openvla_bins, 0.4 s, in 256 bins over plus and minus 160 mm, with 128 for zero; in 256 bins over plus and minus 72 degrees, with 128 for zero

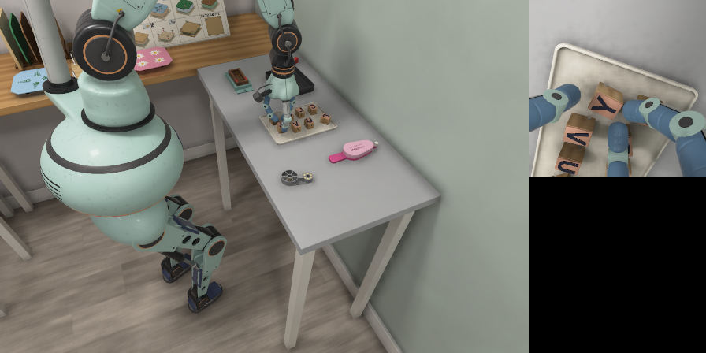R 46 -170 1027, -1 68 73, -23 -71 66, 31, tips 0 -43 146, 12 7 147, -12 7 147. Base. Camera 1469, 1 -69 -73

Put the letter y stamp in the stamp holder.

130 134 124 128 128 128 56 128 128 128 128 128 128 128 128 128 128 128 128
